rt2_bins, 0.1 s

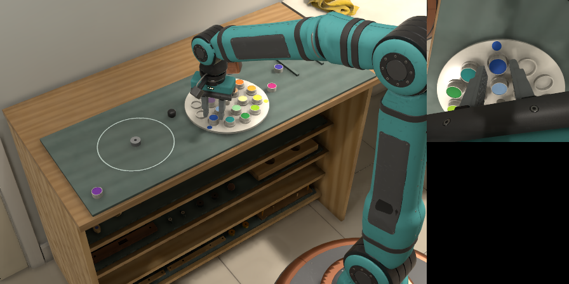R 567 235 50, 0 0 -100, 62 78 0, 33. Camera -590 687 1123, 68 -26 -69, -38 -93 -2

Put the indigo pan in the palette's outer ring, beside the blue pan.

0 135 114 137 128 128 128 178
